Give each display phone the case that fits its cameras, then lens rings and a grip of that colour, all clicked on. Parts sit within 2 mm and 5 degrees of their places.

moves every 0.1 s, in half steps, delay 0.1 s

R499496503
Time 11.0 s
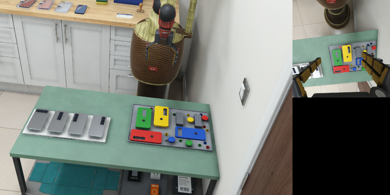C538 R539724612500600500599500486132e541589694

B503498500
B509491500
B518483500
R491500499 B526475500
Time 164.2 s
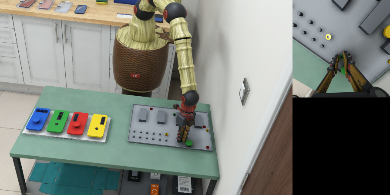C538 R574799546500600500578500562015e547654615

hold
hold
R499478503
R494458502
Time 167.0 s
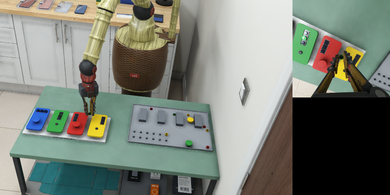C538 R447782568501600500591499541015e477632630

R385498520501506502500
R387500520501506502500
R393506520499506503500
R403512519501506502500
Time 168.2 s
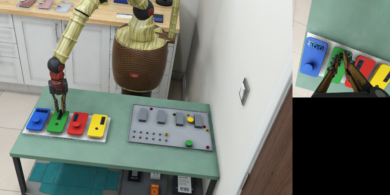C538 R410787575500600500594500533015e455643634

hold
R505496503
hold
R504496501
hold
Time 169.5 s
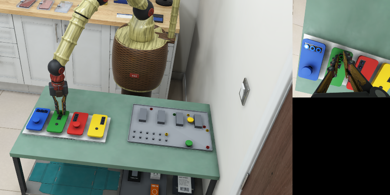C538 R410790574501600500596499528015e455645633

R504516505
R504518505
hold
hold
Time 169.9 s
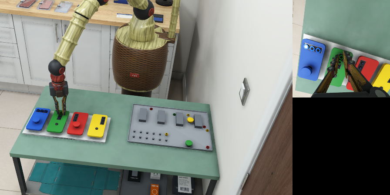C538 R410791575500600499596500528015e454646633

R503510503
R503504501500500500510
R503502501500500500507
hold
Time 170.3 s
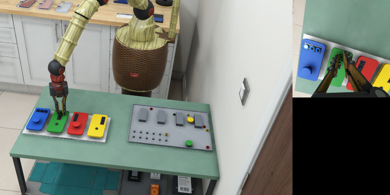C538 R410791575501600500596499529015e454646633

hold
hold
hold
R505500503
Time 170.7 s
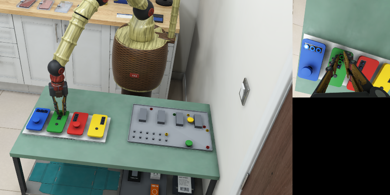C538 R410791574501600500596499529021e454646633

R505484503
R514468504500498500500
R545454509499490503503
R583456515501482502500
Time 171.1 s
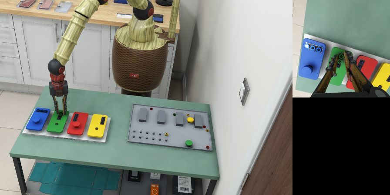C538 R411787574500600500595500530022e457641634

R611470519500478500500
R618486521500476500500
R620496520501474497500
R617498519501474497500
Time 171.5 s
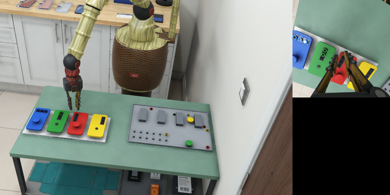C538 R431783578499600499590501543023e467632636

R619498518501474497500
R620498520500474500500
R620496520500474500500
R620496520499474498500
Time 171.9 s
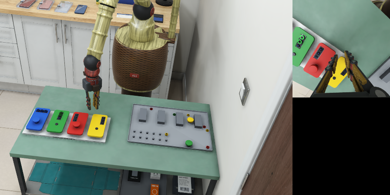C538 R458783582499600500579501561025e483625636

R620496520501474497500
R617498519501474497500
R617498519499474498500
R617498519499474498500
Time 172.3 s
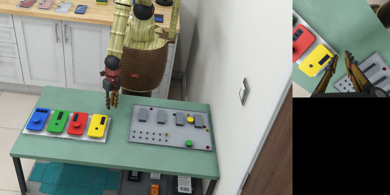C538 R483783586499600500567500575025e497622637

R618496521499474498500
R618498521501474497500
R617498519501474497500
R617498519501474497500
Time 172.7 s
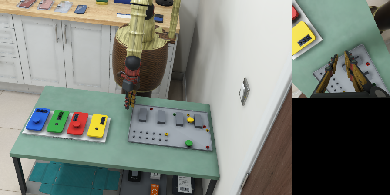C538 R505783589499600500553501585025e508620638

R617496519499474498500
R617496519499474498500
R617496519501474496500
R617498519501474496500
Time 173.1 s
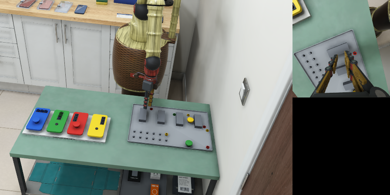C538 R529783593498600500537501593025e523619639

R617500517499474498500
R617506517499476498500
R610516515501478497500
R595524514501480497500
